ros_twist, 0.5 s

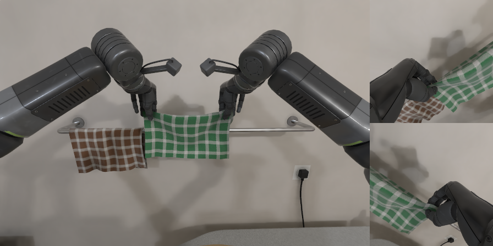R 582 -123 1435, 35 2 -94, 93 6 35, 0, tips 16 39 123, 21 54 125, 4 53 125, -13 52 121, -28 52 109. L 577 104 1434, 34 -1 -94, -94 3 -34, 0, tips 15 -39 124, 22 -53 126, 4 -54 125, -12 -54 121, -28 -51 109. Base. Head 0 14. Camera 87 0 1536, 97 0 -25, 0 -100 0

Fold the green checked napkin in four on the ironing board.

right_twist: {linear: {x: -0.123, y: -0.001, z: -0.033}, angular: {x: 0.00, y: -0.04, z: 0.00}}
right_gripper: {position: 0.000}
right_thumb: {thumb_x: 0.000, thumb_y: 0.000, thumb_z: 0.000}
right_index: {index_x: 0.000, index_y: 0.000, index_z: 0.000}
right_middle: {middle_x: 0.000, middle_y: 0.000, middle_z: 0.000}
right_ring: {ring_x: 0.000, ring_y: 0.000, ring_z: 0.000}
right_little: {little_x: 0.000, little_y: 0.000, little_z: 0.000}
left_twist: {linear: {x: -0.118, y: -0.002, z: -0.031}, angular: {x: 0.00, y: -0.05, z: 0.00}}
left_gripper: {position: 0.000}
left_thumb: {thumb_x: 0.000, thumb_y: 0.000, thumb_z: 0.000}
left_index: {index_x: 0.000, index_y: 0.000, index_z: 0.000}
left_middle: {middle_x: 0.000, middle_y: 0.000, middle_z: 0.000}
left_ring: {ring_x: 0.000, ring_y: -0.003, ring_z: 0.001}
left_little: {little_x: 0.000, little_y: 0.000, little_z: 0.000}
cmd_vel: {linear: {x: 0.000, y: 0.000}, angular: {z: 0.000}}
head: {pan: 0.00, tilt: 0.00}
